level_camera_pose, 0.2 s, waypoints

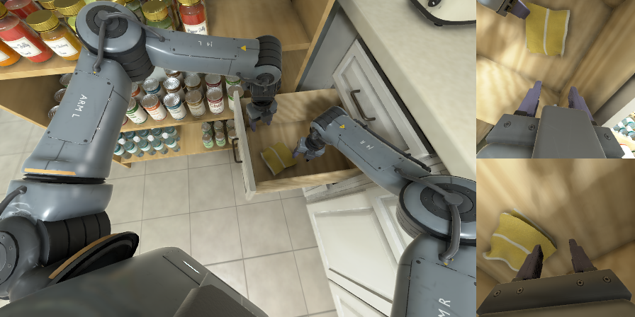R 287 670 270, 0 100 -1, 96 0 -27, 52. L 89 541 355, 9 100 1, -91 9 -41, 55. Base. Head 31 69. Camera 1184, 0 93 36, 100 0 0
R572667317500600499596500473052 L522635339509600501409509459055 B500500500 E500500

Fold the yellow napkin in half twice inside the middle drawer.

R569668321500600499599500488048 L517633338507600503409508460070 B500501500
